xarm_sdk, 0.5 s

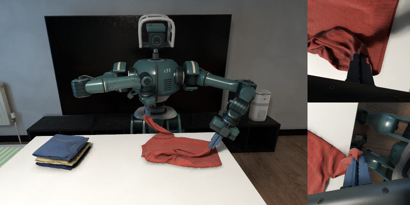R 237 -54 968, -19 3 -98, -89 -43 16, 3. L 476 229 913, -4 -44 -90, 27 86 -44, 3. Base. Camera 1196 -48 1373, -94 3 -33, 3 100 -1
right.set_servo_cartesian([236.7, -54.2, 967.7, 170.7, 6.5, -65.2])
right.set_gripper_position(25)
left.set_servo_cartesian([476.0, 229.4, 912.8, -154.0, 4.7, 165.1])
left.set_gripper_position(22)
base.move(0.0, 0.0, 0.0)

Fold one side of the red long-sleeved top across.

right.set_servo_cartesian([235.8, -58.4, 965.2, 171.5, 6.5, -62.5])
right.set_gripper_position(9)
left.set_servo_cartesian([449.8, 208.3, 951.2, -157.1, 10.0, 153.6])
left.set_gripper_position(7)
base.move(-0.2, 0.1, 0.0)
